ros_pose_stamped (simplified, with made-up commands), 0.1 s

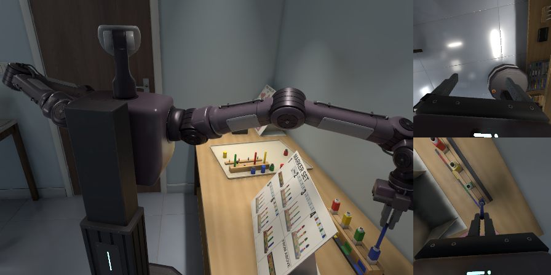R -55 -808 202, 0 0 -100, -28 -96 0, 9. L 405 380 94, 0 0 -100, 0 -100 0, 110. Base. Camera -693 -389 706, 90 15 -41, 17 -98 2
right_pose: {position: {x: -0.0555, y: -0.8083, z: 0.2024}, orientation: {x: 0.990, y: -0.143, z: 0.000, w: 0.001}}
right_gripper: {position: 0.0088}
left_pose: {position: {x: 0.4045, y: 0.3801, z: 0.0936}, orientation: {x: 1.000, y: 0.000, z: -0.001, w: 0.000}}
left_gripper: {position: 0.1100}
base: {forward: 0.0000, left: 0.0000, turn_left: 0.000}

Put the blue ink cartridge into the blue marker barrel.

right_pose: {position: {x: -0.0548, y: -0.8078, z: 0.1866}, orientation: {x: 0.990, y: -0.143, z: -0.001, w: 0.000}}
right_gripper: {position: 0.0003}
left_pose: {position: {x: 0.4046, y: 0.3802, z: 0.0936}, orientation: {x: 1.000, y: 0.000, z: -0.001, w: 0.000}}
